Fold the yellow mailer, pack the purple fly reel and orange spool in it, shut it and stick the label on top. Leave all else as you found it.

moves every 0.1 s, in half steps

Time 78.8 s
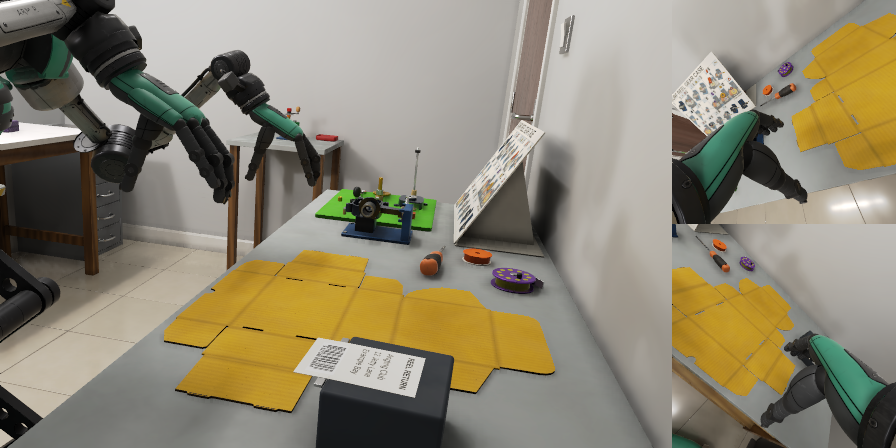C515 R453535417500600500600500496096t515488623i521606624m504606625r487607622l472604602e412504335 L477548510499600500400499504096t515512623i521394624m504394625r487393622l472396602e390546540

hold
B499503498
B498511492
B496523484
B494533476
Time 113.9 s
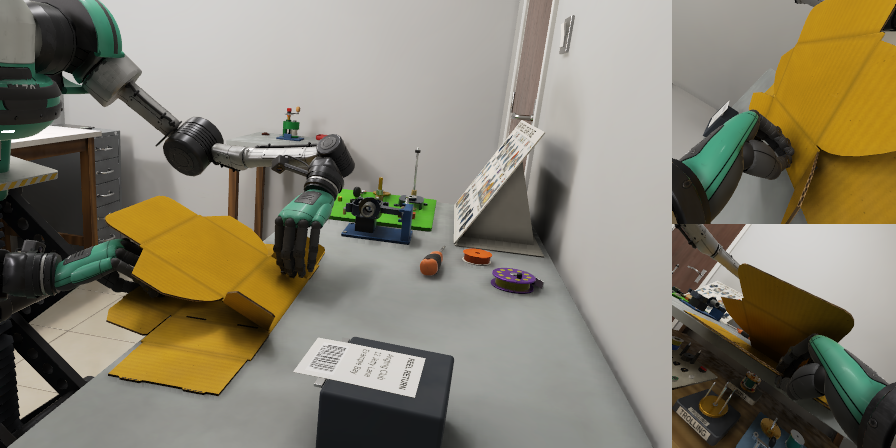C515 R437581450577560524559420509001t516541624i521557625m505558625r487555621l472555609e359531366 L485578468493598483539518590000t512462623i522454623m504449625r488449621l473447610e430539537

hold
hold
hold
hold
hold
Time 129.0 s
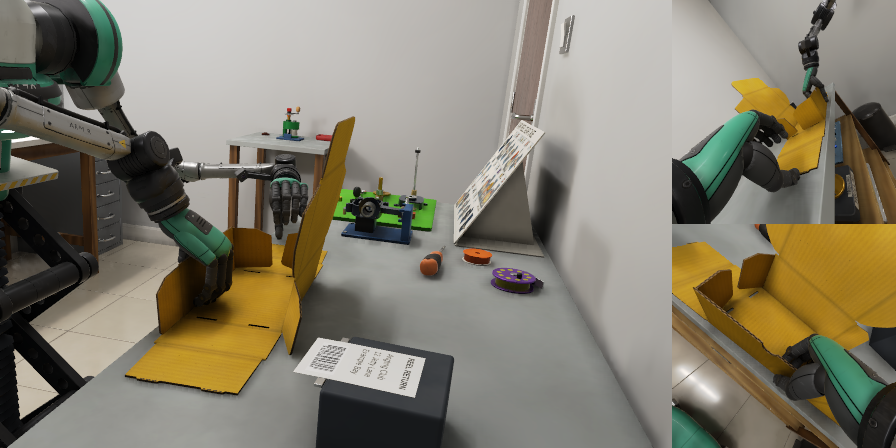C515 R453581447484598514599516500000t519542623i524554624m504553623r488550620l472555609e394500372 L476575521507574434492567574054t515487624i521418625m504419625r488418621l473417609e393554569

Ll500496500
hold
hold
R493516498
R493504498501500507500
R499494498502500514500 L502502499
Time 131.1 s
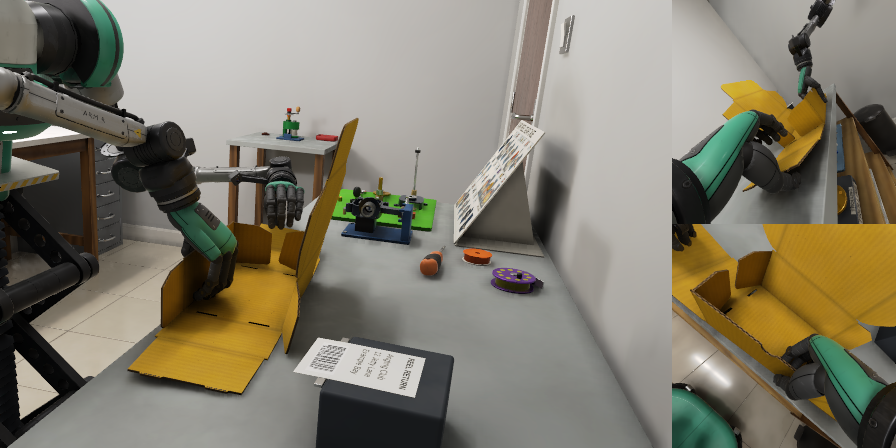C515 R453579447476596515597524501000t519542623i525555624m504554624r488551620l472555609e395497372 L475574511507575434492567574060t515491624i521416625m504416625r488415621l473413609e391556566

R491530502498500486500 L500498497
R496526501499500496500 Lt501499501
R497526500
R497526500 Lt501498501
hold
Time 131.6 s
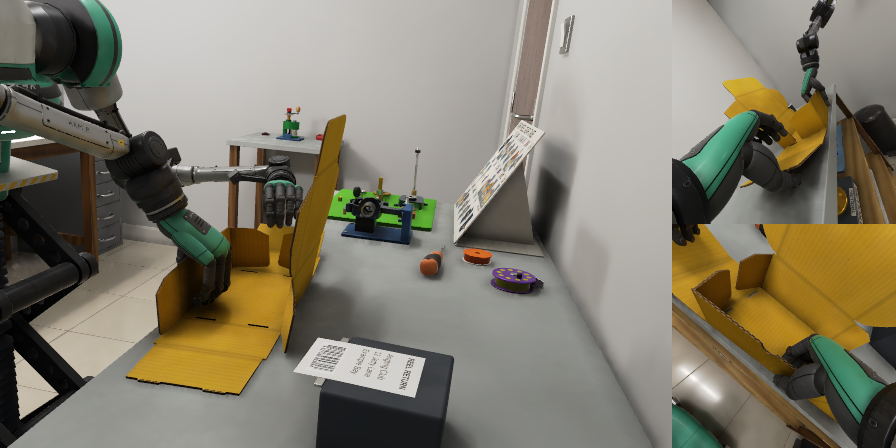C515 R453581447484598514599516500000t519542623i524554624m504553623r488551620l472555609e394498372 L475574510508575434492567574060t515492625i521416625m504416625r488415621l473413609e391556566

hold
L512476490500506500500t500499500i500499500m500498500r500499500l500499500
L522450479501512502500t500501499i500498500r500498500
L529438475503514500500m500498500l500499500
L526438472503514500500l500499500
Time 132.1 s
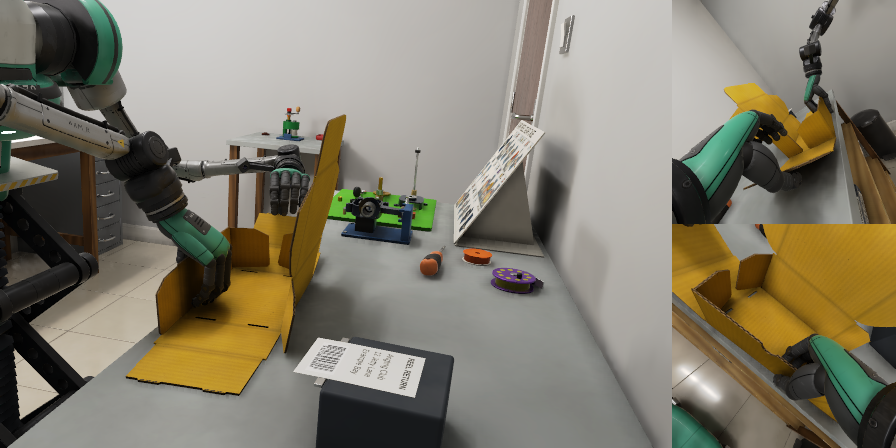C515 R453581447484598514599516500000t519542623i524554624m504553623r488551620l472555609e394499372 L478565507503575434497566575063t515492624i521414625m504414625r488414621l473412609e398554566

L513440460500516500500
L499444446497518500500
L490452432497516500500
L488460424498514501500
L488478421498514501500
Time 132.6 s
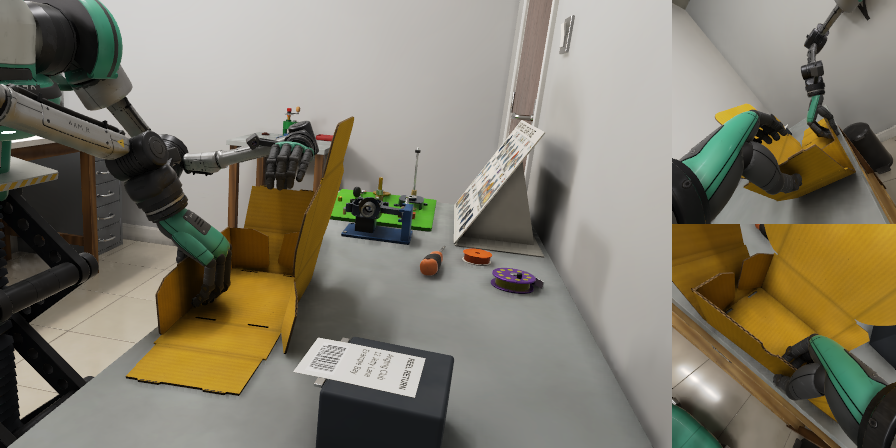C515 R453581447484598514599516500000t519542623i524554624m504553623r488551620l472555609e394499372 L477551492493575434508566574064t515494624i521414625m504414625r488413621l472411609e408552561

L489494425498514501500t500498501
L491506434
L494510447
L498508457
L499508464500500500500
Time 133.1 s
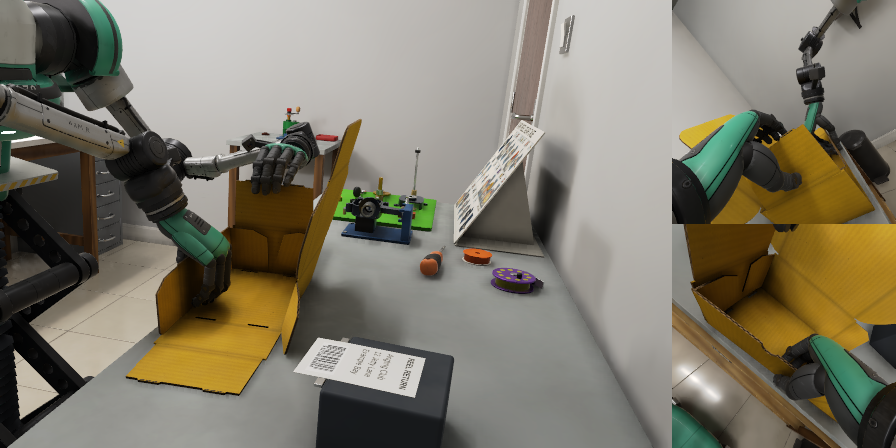C515 R453581447484598514599516500000t519542623i524554624m504553623r488551620l472555609e394499372 L473551476489575434513567573063t515492625i521414625m504414625r488413621l472411609e411553553

L498508470
L498512473t500501500i500503500m500503500r500503500l500503500
L500516479500500500500t500491500i500505500m500502500
L502518487503500500500t501479499i500511500m500505500r500505500l500505500
L503516495506500500500t502466495i499516499m500508499
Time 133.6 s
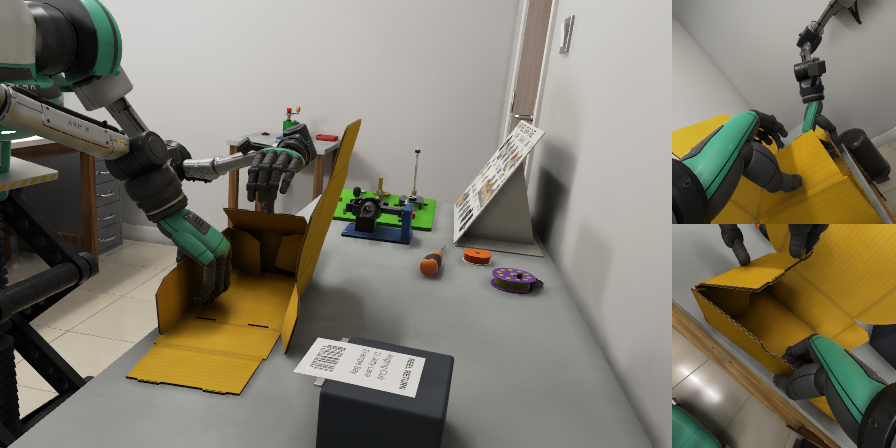C515 R453581447484598514599516500000t519542623i524554624m504553623r488551620l472555609e394499372 L473553472490576436513565575058t515491625i521419625m504417625r488416621l473415609e411553551

L503514497506500500500t503464492i499518497m500511498r500505500l500505500
L504510499507500499500t502475493i500514497m500512498r500504500
L504508502507500499500t499517503i501494501m500502501r500506500l500505500
L504506505509500498500t498524506i501488503r500504500
L504506505510500499500t498519505i500489503m500499502r500505500l500505500
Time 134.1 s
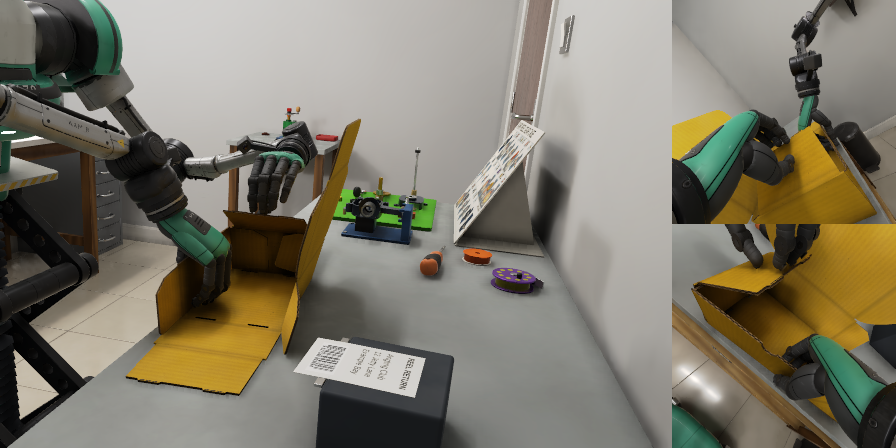C515 R453581447484598514599516500000t519542623i524554624m504553623r488551620l472555609e394499372 L473555472490580441514559579029t516471622i521428625m504426625r488424621l473421609e412552552

L505508503510500499500t499510503i500499501l500504500
L504510502510500499500t499502501i500504500l500502500
L504510502510500499500t499500500i500504499r500504500l500504500
L504510502510500499500t500489498i500508498m500504499r500506500l500506500
L504512505509500498500t502478494i499513497m500508498
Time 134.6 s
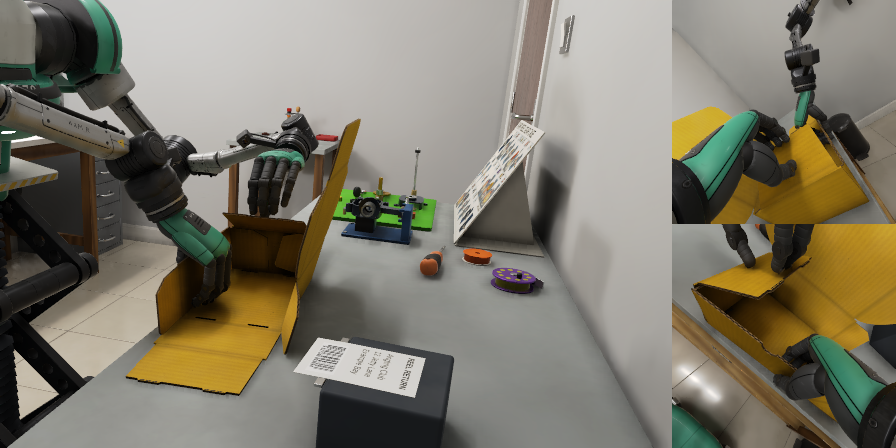C515 R453581447484598514599516500000t519542623i524554624m504553623r488551620l472555609e394499372 L473556473491586449515552584028t516472623i521430625m504428625r488429621l473428609e414551553

L504510505509500498500t502476492i499513497m500508498r500504500l500504500
L504508502510500499500t503474489i499514496m500509498r500504500l500504500
L504508502510500499500t502485493i500510497m500507498r500505500l500505500
L504508502510500499500t500496499i500506499m500505500r500505500l500505500
L504508502510500499500t499504503i500503500m500501501
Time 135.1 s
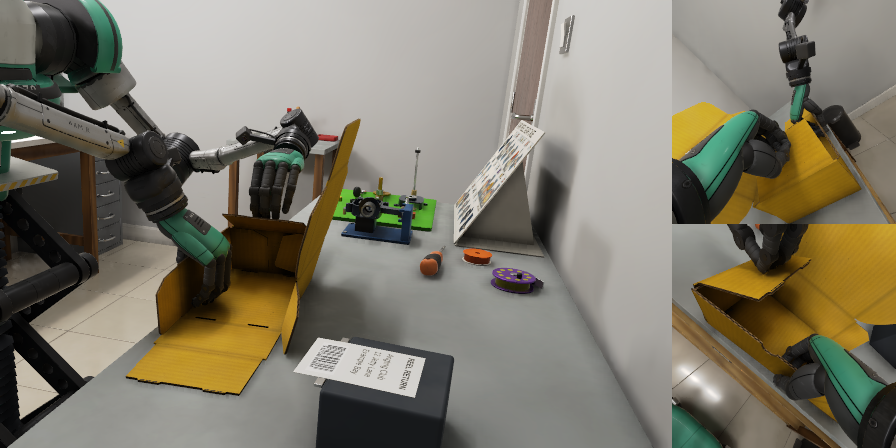C515 R453581447484598514599516500000t519542623i524554624m504553623r488551620l472555609e394499372 L473558474493590456515544588000t517449616i521441623m504440622r488437621l473435609e415550555

L503504500516500497500t499511505i500500501m500498502
L504502499523500496500t498518507i501497502m500498502
L503500497527498495500l500499500
L502502496527498495500i501497502m500499501r500499500
L503502495526500496500i500497501
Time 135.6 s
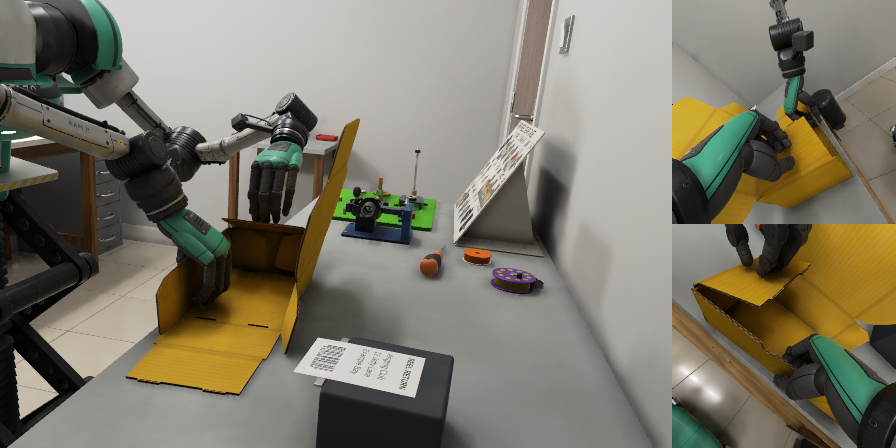C515 R453581447484598514599516500000t519542623i524554624m504553623r488551620l472555609e394499372 L473558475496597475516525595013t515467624i521439625m504438625r488438621l473436609e420546555

L503502495526500496500t500504500i500495501m500497500r500497500l500497500
L503502500517500499500t500504500i500494501m500496500r500496500l500497500
L504502505507500499500t500502500m500498500r500498500l500498500
L505504506503500500500t500505500i500491500m500495500r500495500l500495500
L505504506t500502500i500493500m500498500r500498500l500498500
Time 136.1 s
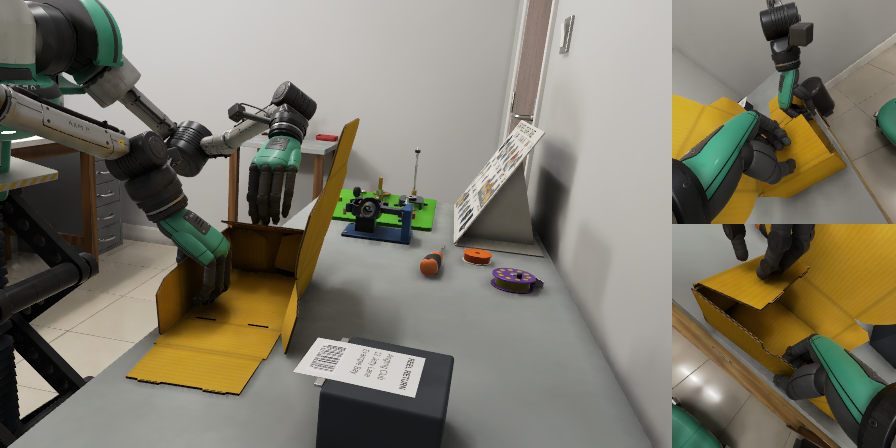C515 R453581447484598514599516500000t519542623i524554624m504553623r488551620l472555609e394499372 L473558475498599488517512598022t515471624i521434626m504435625r488434621l473432609e423543554

L505504506503500500500t500507500i500489500m500493500r500493500l500493500
L504504507t501502500i500493500m500498500r500498500l500498500
L505504506t501507500i500489500m500493500r500493500l500493500
L505504506t500503500i500493500m500498500r500498500l500498500
L505504506t500508500i500489500m500493500r500493500l500493500
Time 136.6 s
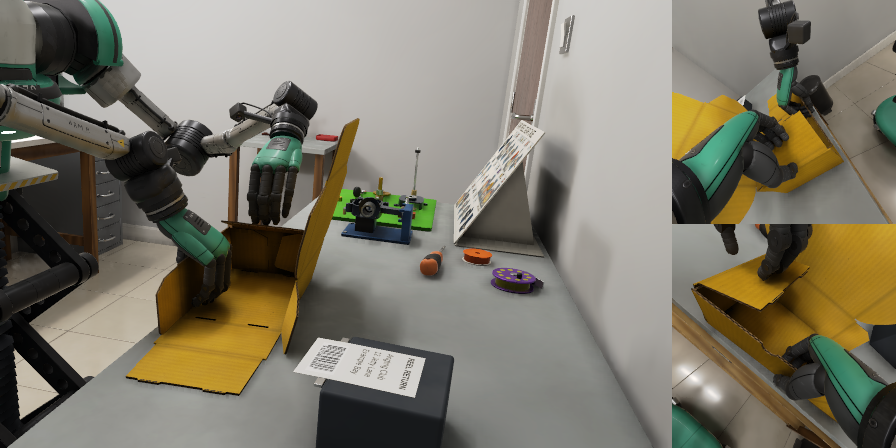C515 R453581447484598514599516500000t519542623i524554624m504553623r488551620l472555609e394499372 L474558477498599489517511598038t515478624i521424625m504427625r488427622l473425609e423543555

L505506506496500501500t500503500i500494500m500498500r500498500l500498500
L505506506493500501500t500507500i500490500m500493500r500493500l500493500
L504506507493500501500t500503500i500494500m500497500r500497500l500497500
L504506505494500502500t500507500i500491499m500493500r500493500l500494500
L504506505494500502500m500496500l500496500
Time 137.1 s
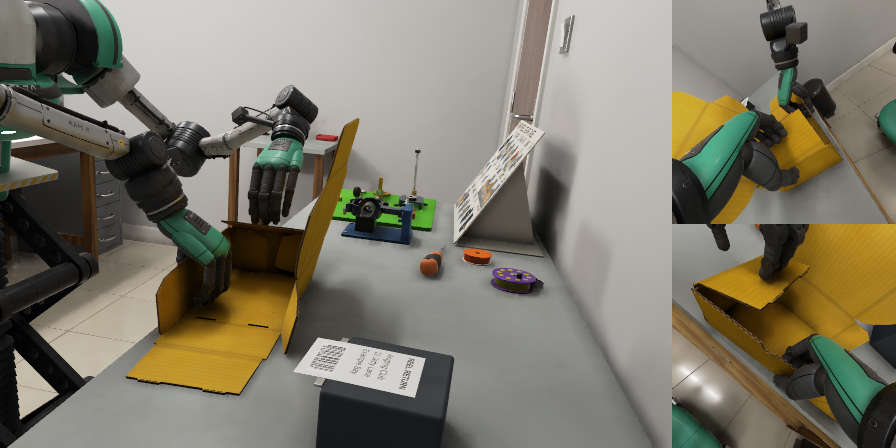C515 R453581447484598514599516500000t519542623i524554624m504553623r488551620l472555609e394499372 L474559479498599484517516597053t515485624i521415625m504420625r487420622l473418610e421544557

Li500495500
L504504502
Li500500501
Li500501501
L503506500498500501500t500502500i500500501m500498500r500498500l500498500
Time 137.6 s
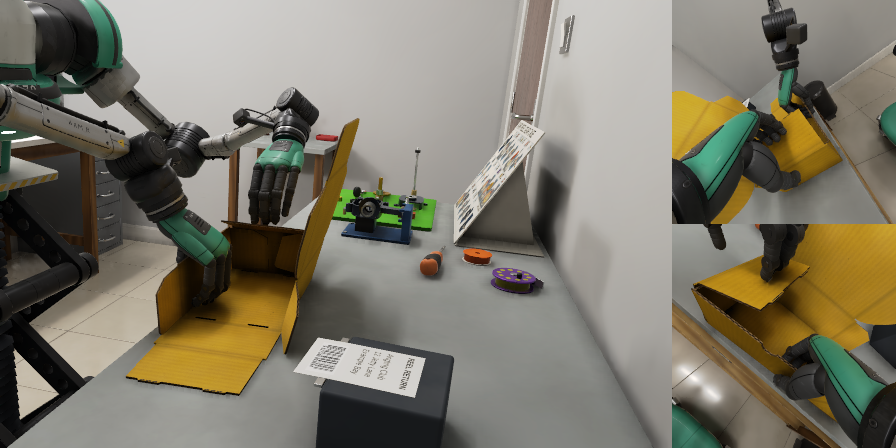C515 R453581447484598514599516500000t519542623i524554624m504553623r488551620l472555609e394499372 L474559479497598482517518597060t515489624i521412625m504417625r487416622l473415610e421544557

L501512502487500503500i500501500
L501516504473500505500t500503500i500499500m500497500r500497500l500497500
L501520504465498506500i500500499
L501520504467498504500r500499500
L501520502473498505500i500502500
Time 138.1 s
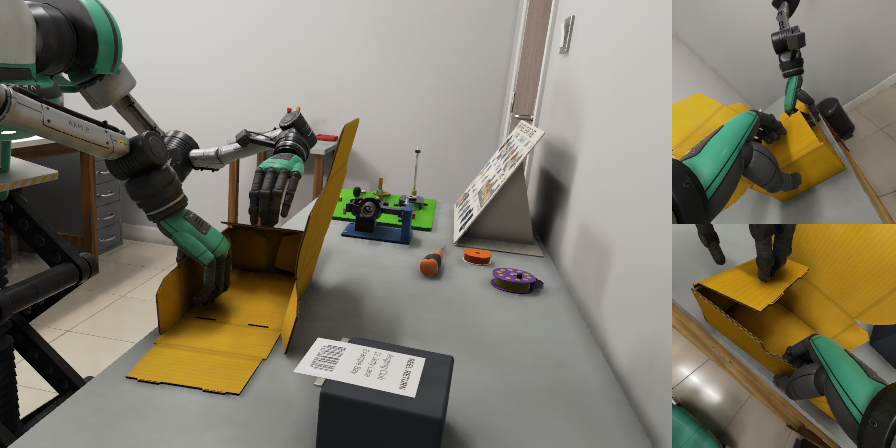C515 R453581447484598514599516500000t519542623i524554624m504553623r488551620l472555609e394499372 L473562480494591458514542590064t515492624i521412625m504415625r487414622l472411609e414549558

L502518499478500505500t500499500i500503500m501500500r500501500l500501500
L499516496485500504500l499499499
L499516493493500501500t500497500i500503500m501502500r500503500l500501500
L501516492500500500500t500495500i500502500l500502500
L502514490508500501500t501488499i500506500m500503500r500504500l500505500
